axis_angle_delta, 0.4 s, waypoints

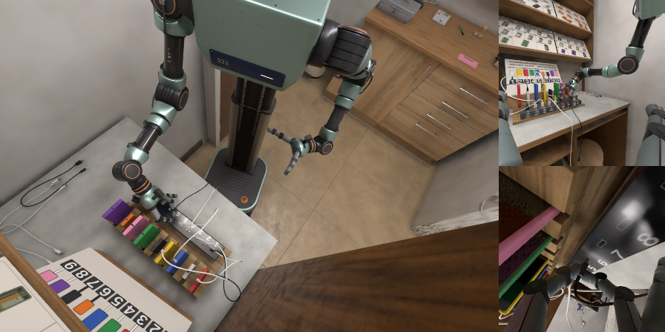R 532 -115 939, 26 63 -73, -89 -14 -43, 47, tips 0 -10 145, 12 104 128, -12 6 143. L 166 170 1047, 56 -80 20, -81 -58 -5, 126, tips 0 96 132, 12 -103 128, -12 -103 128. Base. Camera 666 128 1848, -44 -3 -90, -32 94 12

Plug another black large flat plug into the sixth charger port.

right position: 0.0 0.0 0.0; gripper: 3.2; thumb: 0.0 1.2 -0.5; index: 0.0 0.0 0.0; middle: 0.0 -1.5 -0.7
left position: 0.0 0.0 0.0; rotation: 0.87 0.50 -0.01 0.1; thumb: 0.0 0.0 0.0; index: 0.0 0.0 0.0; middle: 0.0 0.0 0.0
base: 0.0 0.0 0.0
